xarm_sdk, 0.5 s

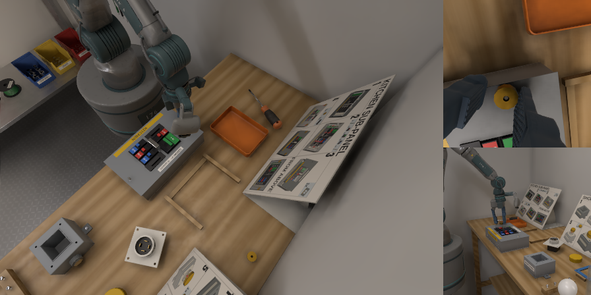R 431 -29 86, 8 -4 -100, 89 -44 10, 34. Base. Camera 781 -261 713, -30 34 -89, 76 65 -1
arm.set_servo_cartesian([431.3, -29.3, 85.6, 174.5, 0.1, 63.8])
arm.set_gripper_position(321)
base.move(0.0, 0.0, 0.0)

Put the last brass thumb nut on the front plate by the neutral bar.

arm.set_servo_cartesian([452.3, -40.8, 128.4, 174.5, -1.3, 91.1])
arm.set_gripper_position(350)
base.move(0.1, -0.1, 0.0)
